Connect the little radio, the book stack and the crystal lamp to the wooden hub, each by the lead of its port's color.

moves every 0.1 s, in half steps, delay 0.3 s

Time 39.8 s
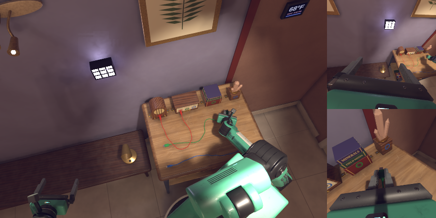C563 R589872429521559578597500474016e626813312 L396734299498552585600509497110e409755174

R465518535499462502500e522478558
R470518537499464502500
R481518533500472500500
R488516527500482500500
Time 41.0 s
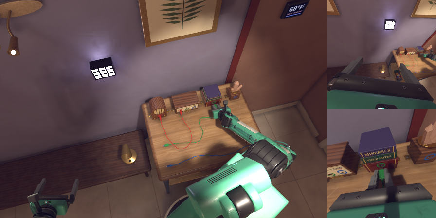C563 R573880444482560578597500522016e633805335 L396734299498553585600509497110e409755174

R500500504
R501502507
R500500509
R500500509
R500500509
R500500509
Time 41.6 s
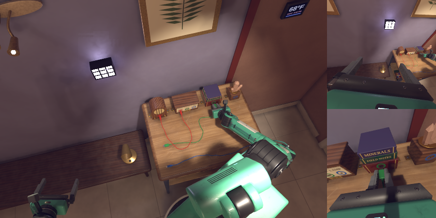C563 R573880445482560578597500522016e632805335 L396734299498553585600509497110e409755174

R500496511
R499496513
R498496514
R498498519
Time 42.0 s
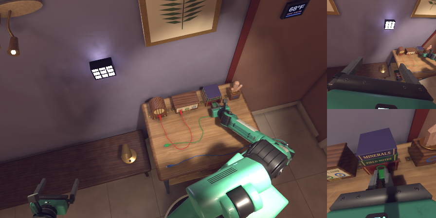C563 R573881447482560578597500522016e632805337 L396734299498553585600509497110e409755174

R497498521
R498496523
R497496525
R497496527
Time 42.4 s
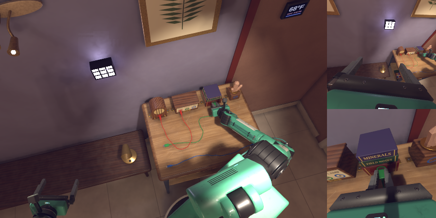C563 R573880448482560578597500522016e631805339 L396734299498552585600509497110e409755175

hold
hold
hold
hold
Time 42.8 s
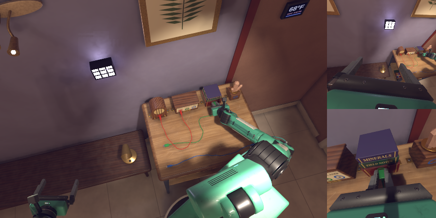C563 R572880449482561577597500522016e631804340 L396734298498552585600509497110e409755175

R501498513
R502496505
R503498499
R502498496
R502498496
hold
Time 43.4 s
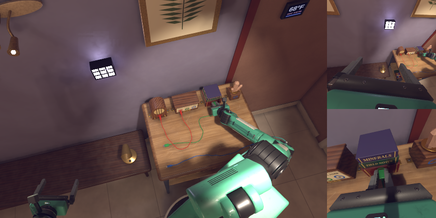C563 R572880449482561577597500523016e631804340 L396734299498552585600509497110e409755174

hold
hold
R502498496502500501512
hold
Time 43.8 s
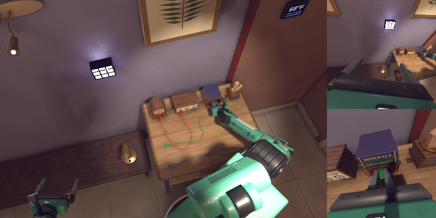C563 R572881449482560578597500523016e631805339 L396734299498553585600509497110e409755175

hold
hold
R502496496
R505482485
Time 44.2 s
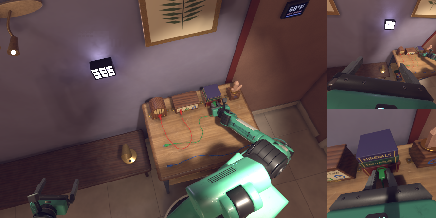C563 R573881448481559578597500523028e631805338 L396734299498553585600509497110e409755175

R505464469500498500500
R494452454500484500500e555468485
R480452443502470501500e564456494
R462464439504464502500e554458502
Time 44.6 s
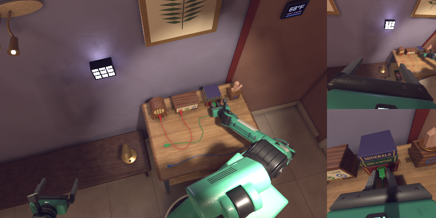C563 R573878446482559578597500523028e632805337 L395734299498553585600509497110e409755174

R446478441505462502515e534470507
R433490448505462502500e516484509
R430498451505462504500e503492512
R428500455506462505500
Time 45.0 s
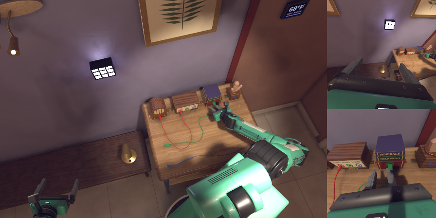C563 R567870435466558574591500542032e644797335 L396734299498552585600509497110e409755174

R431500454506460505500
R432502452505460504500
R430502451505462504500
R430504451503462503500
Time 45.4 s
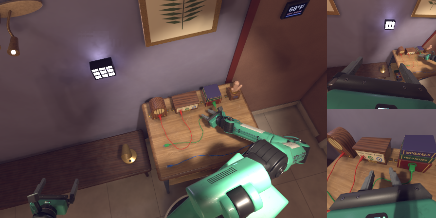C563 R554869426448554566578500562043e646795337 L395734299498553585600509497110e409755175

R430502451501460503500
R433502450498462499500
R433504448497462497500
R435504449497462497500
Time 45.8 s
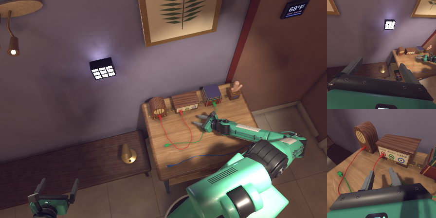C563 R537870415428550548555500584043e644793344 L396734299498553585600509497110e409755174

R437504450498462495500
R437506450497462492500
R437506450497462492500
R437506450499462493500
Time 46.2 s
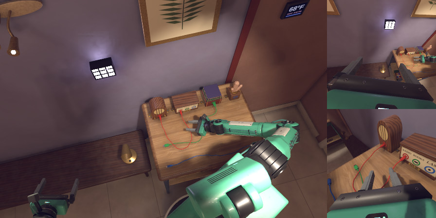C563 R523871404419552526530500595043e639789359 L396734299498553585600509497110e409755174

R440508449499462493500
R441514451501462494500
R443522455500462496500e414492551
R456528467499470497500
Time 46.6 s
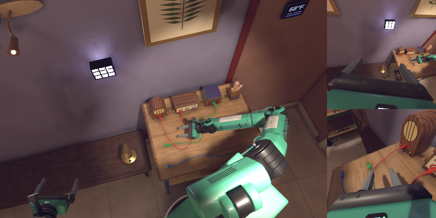C563 R510872395417556505507500600043e628783375 L396734299498553585600509497110e409755174

R470526480501478498500
R486520487
R494512495500496500500
R501506498
